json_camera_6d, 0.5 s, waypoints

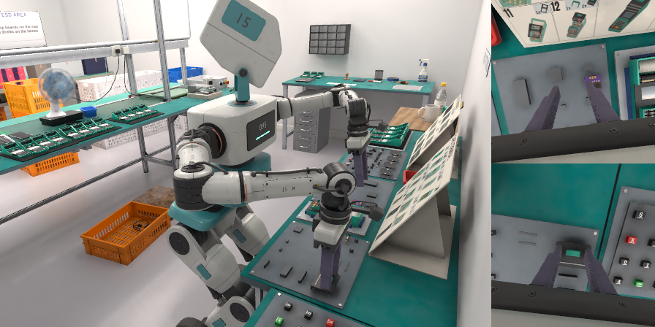R 201 272 816, 3 92 39, -51 35 -79, 44. L 413 58 1207, 18 94 30, -51 35 -79, 52. Base. Camera 1361, -3 -92 -39
{"right": {"position": [0.201, 0.272, 0.816], "rotation": [0.859, 0.178, -0.479, -0.511, 0.347, -0.787], "gripper": 0.044}, "left": {"position": [0.413, 0.058, 1.207], "rotation": [0.842, 0.011, -0.539, -0.509, 0.347, -0.788], "gripper": 0.052}, "base": [0.000, 0.000, 0.000]}

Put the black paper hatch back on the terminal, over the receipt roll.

{"right": {"position": [0.201, 0.272, 0.816], "rotation": [0.859, 0.177, -0.480, -0.511, 0.346, -0.787], "gripper": 0.000}, "left": {"position": [0.413, 0.058, 1.207], "rotation": [0.843, 0.010, -0.538, -0.508, 0.348, -0.788], "gripper": 0.052}, "base": [0.000, 0.000, 0.000]}
